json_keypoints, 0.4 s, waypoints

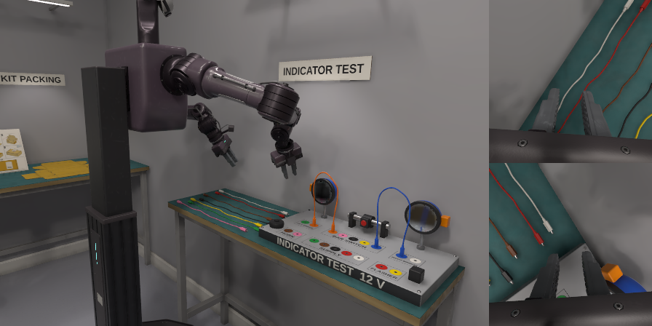R 500 -272 999, 47 16 -87, 82 -45 36, 27. L 475 38 1000, 52 -26 -81, -80 -49 -36, 26. Base. Camera -528 -1109 1316, 67 72 -21, 73 -68 1
{"right": {"points": [442.8, -291.2, 1102.9, 480.6, -261.1, 990.6, 518.6, -282.2, 1007.4]}, "left": {"points": [412.4, 69.1, 1097.8, 456.9, 27.2, 992.0, 493.5, 49.5, 1008.5]}, "base": [0.0, 0.0, 0.000]}

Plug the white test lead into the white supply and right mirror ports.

{"right": {"points": [439.5, -255.6, 1048.2, 485.5, -262.3, 935.1, 524.4, -264.6, 960.7]}, "left": {"points": [418.6, 116.0, 1041.9, 476.8, 111.4, 934.5, 511.9, 119.2, 963.1]}, "base": [0.0, 0.3, 0.000]}
